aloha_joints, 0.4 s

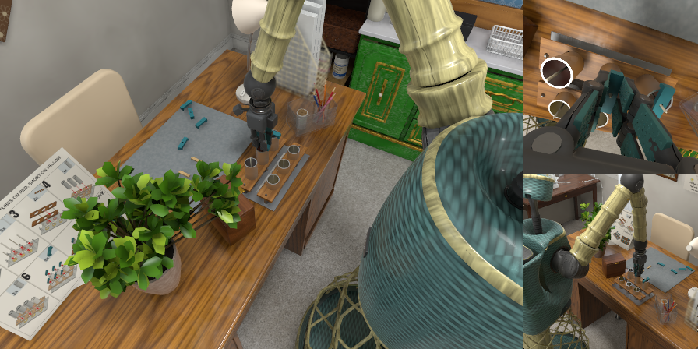R joints 146 14 -8 130 -28 -16 24, 545 -342 146, 0 0 -100, -20 -98 0, 15. Torso joints 646. Base. Camera 296 335 942, 21 -56 -80, -95 -32 -3
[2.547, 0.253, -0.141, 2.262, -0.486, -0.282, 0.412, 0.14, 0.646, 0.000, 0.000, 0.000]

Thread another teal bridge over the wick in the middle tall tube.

[2.523, 0.248, -0.141, 2.258, -0.486, -0.260, 0.414, 0.00, 0.646, 0.000, 0.000, 0.000]
